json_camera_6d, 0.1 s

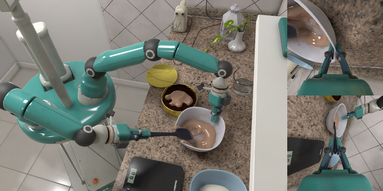R 7 146 918, 84 7 53, 43 -69 -59, 7. L 312 100 1067, 2 86 51, 78 -34 53, 6. Camera 989, -9 -62 -78
{"right": {"position": [0.007, 0.146, 0.918], "rotation": [-0.323, -0.725, 0.609, 0.430, -0.685, -0.588], "gripper": 0.007}, "left": {"position": [0.312, 0.100, 1.067], "rotation": [-0.628, -0.386, 0.676, 0.778, -0.337, 0.530], "gripper": 0.006}}

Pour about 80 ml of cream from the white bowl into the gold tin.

{"right": {"position": [-0.012, 0.146, 0.909], "rotation": [-0.323, -0.725, 0.608, 0.429, -0.685, -0.589], "gripper": 0.000}, "left": {"position": [0.312, 0.099, 1.067], "rotation": [-0.628, -0.389, 0.674, 0.778, -0.344, 0.526], "gripper": 0.000}}
